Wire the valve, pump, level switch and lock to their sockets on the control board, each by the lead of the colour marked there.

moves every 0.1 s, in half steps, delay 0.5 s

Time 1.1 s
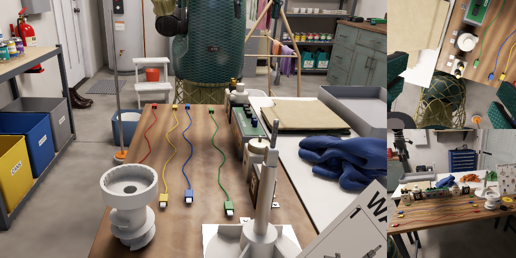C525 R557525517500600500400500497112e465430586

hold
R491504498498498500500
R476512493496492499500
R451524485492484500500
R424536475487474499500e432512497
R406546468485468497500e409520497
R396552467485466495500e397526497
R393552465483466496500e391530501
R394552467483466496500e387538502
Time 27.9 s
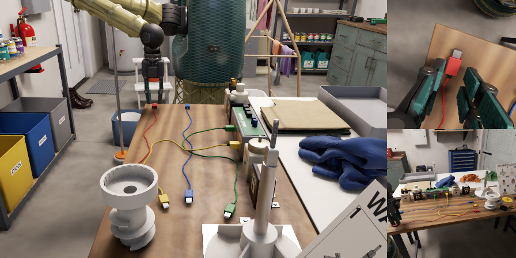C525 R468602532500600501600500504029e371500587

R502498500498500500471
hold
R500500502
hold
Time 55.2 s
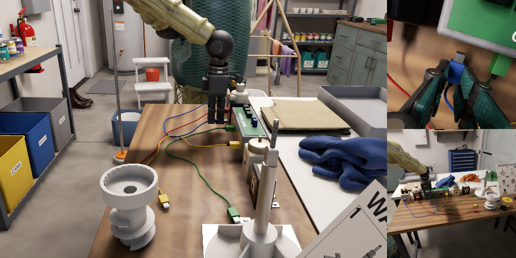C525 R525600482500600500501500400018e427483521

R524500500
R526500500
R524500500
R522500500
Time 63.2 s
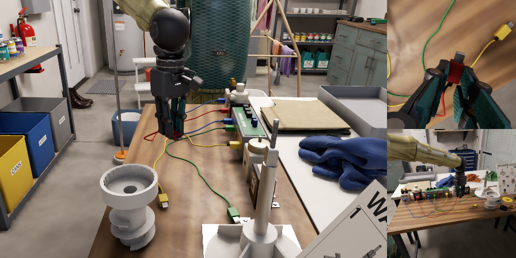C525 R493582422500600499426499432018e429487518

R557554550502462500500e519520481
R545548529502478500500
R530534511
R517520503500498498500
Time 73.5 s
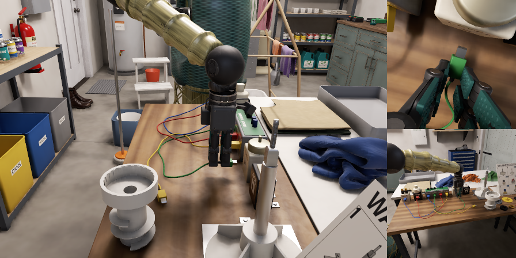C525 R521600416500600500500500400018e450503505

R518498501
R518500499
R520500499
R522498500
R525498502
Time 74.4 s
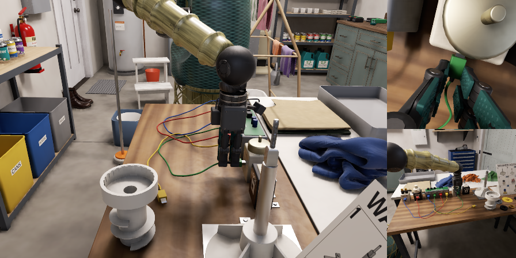C525 R527600416500600500501500400018e455503504

R508500501
R504500501
R500498502
R500498500
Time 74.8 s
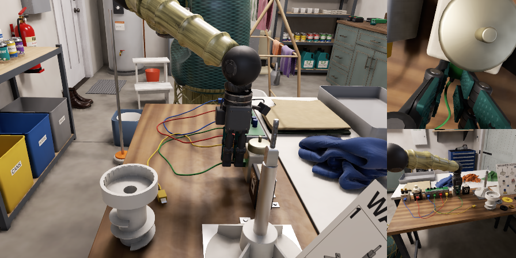C525 R530600416499600500501500400018e457504503

R498498500
hold
hold
R498498500500500500518
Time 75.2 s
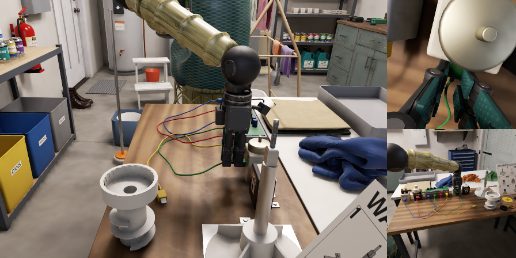C525 R529600416499600500501500400018e456504503

hold
hold
R502500502
hold
hold
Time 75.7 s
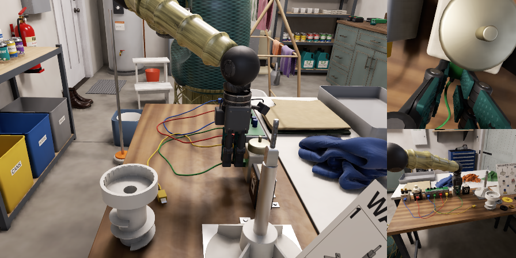C525 R529600416500600500501500400018e456504503

hold
R494488501
R488478500500502500500
R475464494500510500500
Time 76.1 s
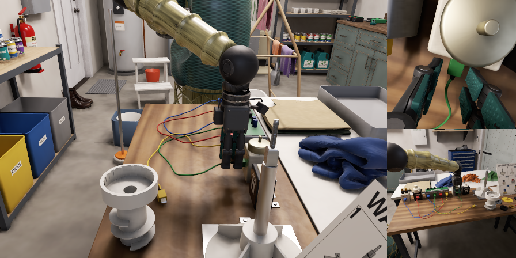C525 R529600416500600500501500400036e455504504

R462460488500522500503e477484510
R448462480500538500500e475486510
R441472475502552500500e481490507
R436482468502562500500e485492508
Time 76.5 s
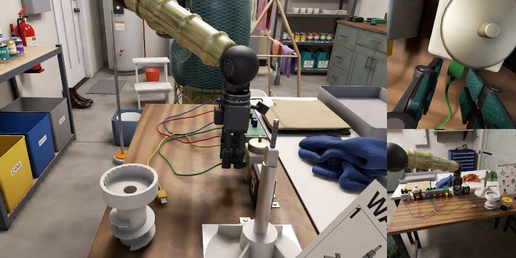C525 R529599416500600500501500400036e455503504

R433488464500566500500e488496504
R434496466500568500500e488500504
R432500466500568500500e490504502
R434508466500566500500e492510499
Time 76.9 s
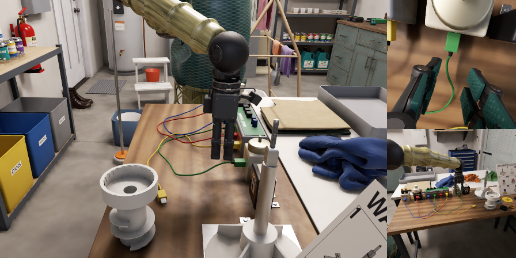C525 R521591413500600500485499401039e451500506

R433514464498564500500e493514497
R434522466498556502500e495520495
R438526469500546502500
R456522477500532500500
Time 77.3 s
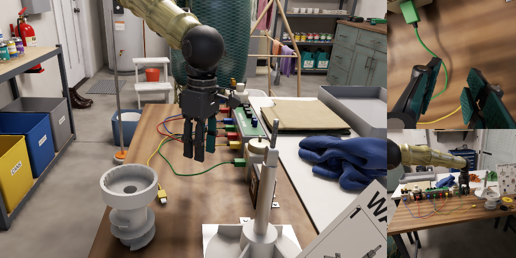C525 R507589406500600500441500420039e448499507

R471514484500522500500
R487506494
R498500500498502500500
hold
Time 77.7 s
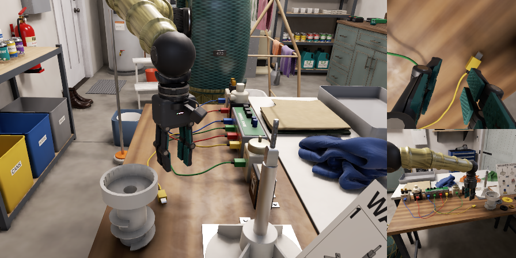C525 R492592399500600500411500455039e447502506

R500498500
R500502500500500500497
R502508500
R504516499500500500494
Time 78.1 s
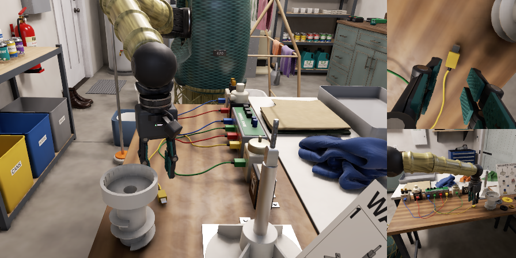C525 R485595395500600501404500472039e447506505

R506530499
R506540499
R504544499
R502540500
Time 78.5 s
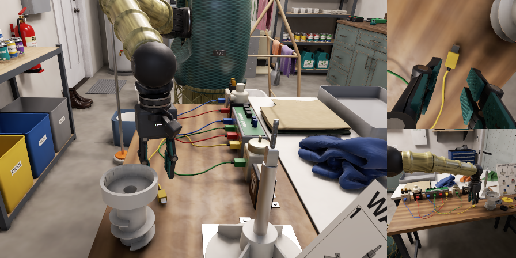C525 R485595395500600500404500472036e446506505

R502528500
R502514500
R500506502
hold
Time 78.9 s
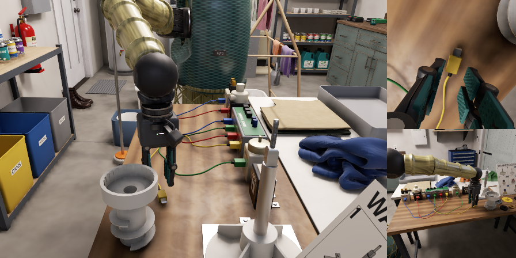C525 R486601395500600500404500472030e447509504

hold
R502498500500500500470
hold
hold
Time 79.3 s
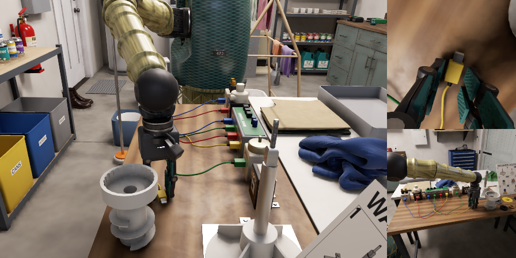C525 R486608395500600500404500472030e448512503

hold
hold
hold
R500488500
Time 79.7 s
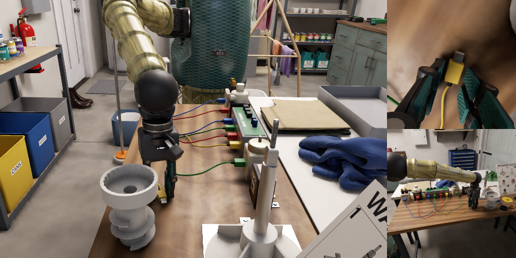C525 R486608395500600500404500472028e448512503

R502476500500498500500
R508462501500490500500e498488502
R518456499500480502500e504490501
R532462497500464502500
R546474495500448500500
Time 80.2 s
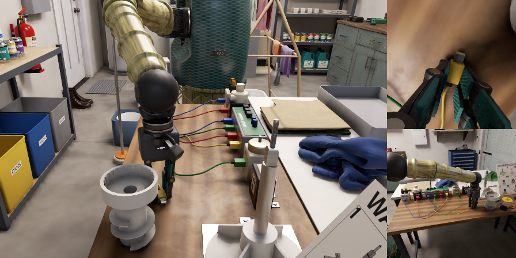C525 R486608395500600500404500472018e448512503

R556484495500440500500
R558488493500436500500
R558488493500434500500
R558490495500432500500e533516491
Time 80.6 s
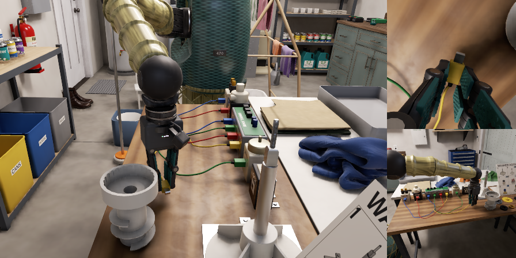C525 R488600394500600500408500461018e448510503

R560490494498432500500e535518488
R558492493498434500500
R556494493500440500500
R554502495500450500500
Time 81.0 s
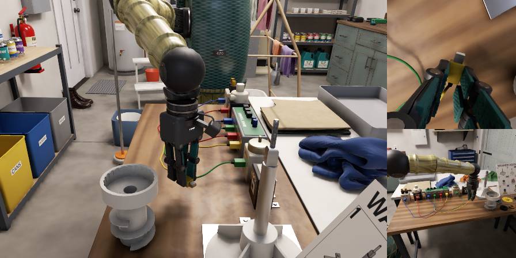C525 R500597393500600500434500425018e455510502

R546514497500466500500
R538522498500480500500
R526524500
R516518501
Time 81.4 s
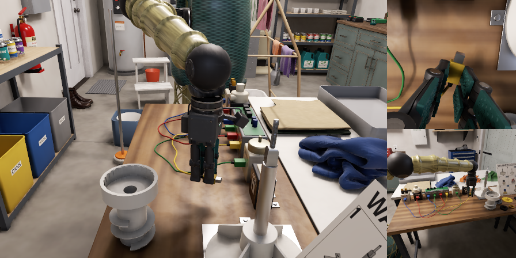C525 R512595391500600500478500403018e463514500

R508508501
hold
hold
hold
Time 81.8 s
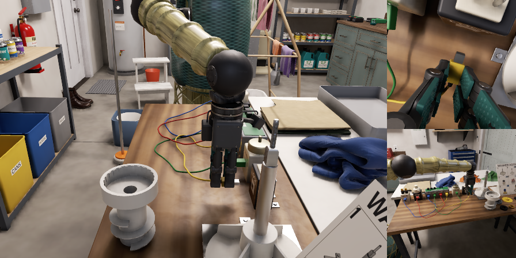C525 R522598391500600501500501400018e472518498

R506498501
R514498500500498500500
R520500501
R522500500498498500500
R520500501
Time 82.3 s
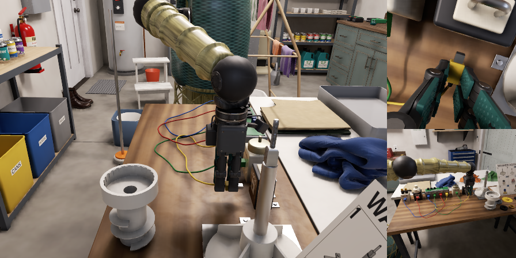C525 R523600391500600500500500400018e473519498

R518498499
R520500501
R522500500
R524500500e514514498
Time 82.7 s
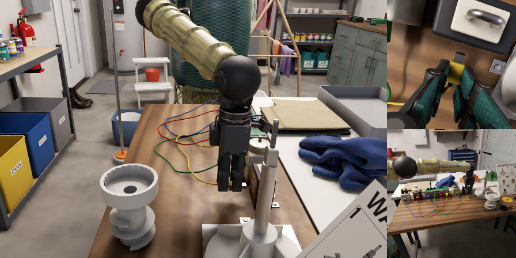C525 R526600391500600501501501400018e475520498

R527500502e515514495
R529500501e516508497
Re512502498
R514500502
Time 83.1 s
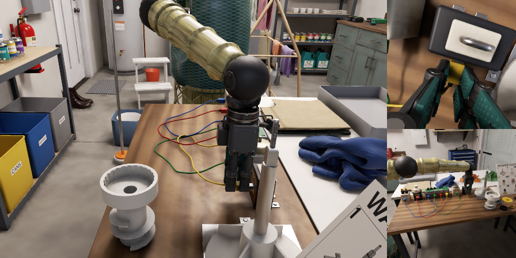C525 R529600391500600500501500400018e478520498

R508500501
R504500501
R500500502
R500500502
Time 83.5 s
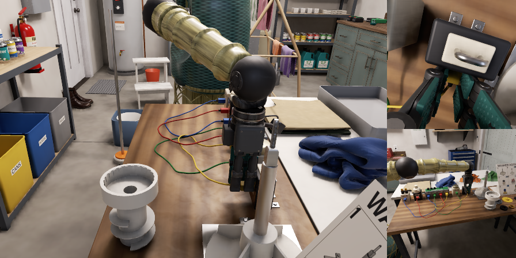C525 R531600391499600500501500400018e481522498

R498500500
hold
R498500500
hold
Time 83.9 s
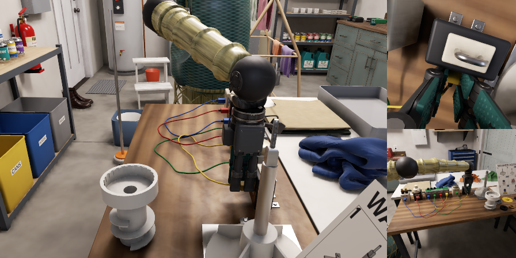C525 R531600391499600500501500400018e480521498

hold
R498500500500500500518
hold
R500500502
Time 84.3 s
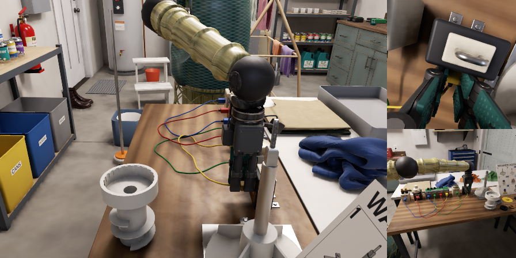C525 R531600391500600500501500400018e479521497

hold
hold
hold
hold
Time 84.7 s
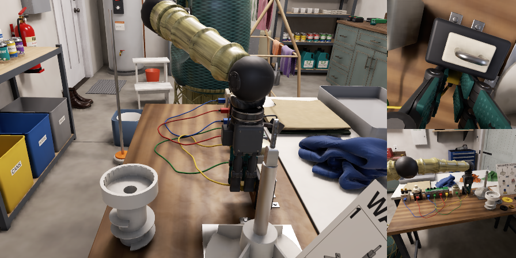C525 R531600391500600500501500400021e479521498

R496490501
R488476500
R472456500
R456438501500500500504
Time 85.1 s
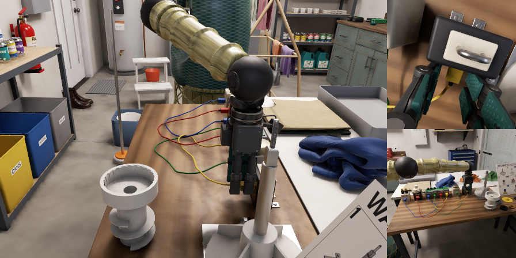C525 R531600391500600500501500400036e479521498

R434428503
R415428503502500500514e435460512
R399438502e427468514
R391448503500500500515e422466519
R387456504e424472518
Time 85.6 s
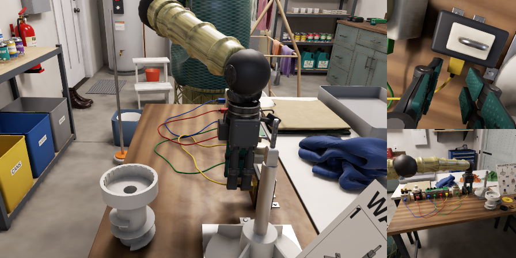C525 R528596391500600500501500400036e476518498

R389458502500500500517e430480519
R389464502e438486516
R389466500502500500517e442488519
R387466500e446492519
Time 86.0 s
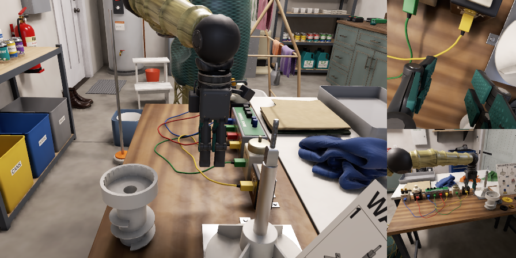C525 R511581391500600500501500400052e463509501

R386468498500500502516e452494518
R388470498e458498517
R398472498500500500508
R425480498
